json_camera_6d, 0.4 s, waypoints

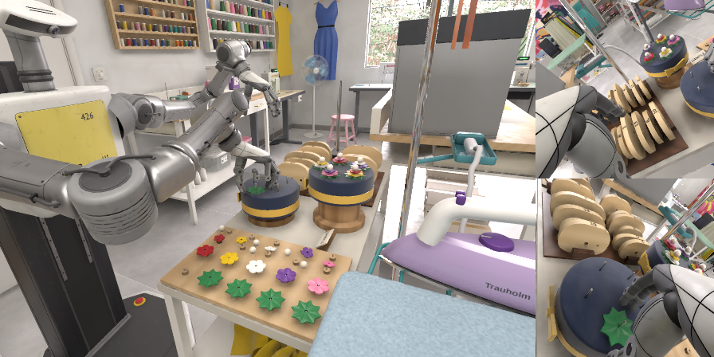R -34 22 825, 4 92 38, 94 -17 29, 63, tips 12 11 134, 26 90 135, 7 90 135, -11 43 71. L -31 -238 1049, 5 92 38, -93 -10 36, 104, tips 9 10 133, 25 -112 135, 6 -113 135, -11 -113 131. Base. Camera 452, -5 -92 -38
{"right": {"position": [-0.034, 0.022, 0.825], "rotation": [-0.328, -0.349, 0.878, 0.943, -0.165, 0.287], "gripper": 0.063, "thumb": [0.012, 0.011, 0.134], "index": [0.026, 0.090, 0.135], "middle": [0.007, 0.090, 0.135], "ring": [-0.011, 0.043, 0.071]}, "left": {"position": [-0.031, -0.238, 1.049], "rotation": [-0.369, 0.373, -0.851, -0.928, -0.101, 0.358], "gripper": 0.104, "thumb": [0.009, 0.010, 0.133], "index": [0.025, -0.112, 0.135], "middle": [0.006, -0.113, 0.135], "ring": [-0.011, -0.113, 0.131]}, "base": [0.000, 0.000, 0.000]}

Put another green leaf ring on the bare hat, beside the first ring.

{"right": {"position": [-0.083, 0.073, 0.697], "rotation": [-0.280, -0.357, 0.891, 0.959, -0.148, 0.242], "gripper": 0.063, "thumb": [0.012, 0.010, 0.134], "index": [0.026, 0.090, 0.135], "middle": [0.007, 0.090, 0.135], "ring": [-0.011, 0.043, 0.071]}, "left": {"position": [-0.031, -0.238, 1.049], "rotation": [-0.369, 0.374, -0.851, -0.928, -0.100, 0.359], "gripper": 0.104, "thumb": [0.009, 0.010, 0.133], "index": [0.025, -0.112, 0.135], "middle": [0.006, -0.113, 0.135], "ring": [-0.011, -0.113, 0.131]}, "base": [0.000, 0.000, 0.000]}
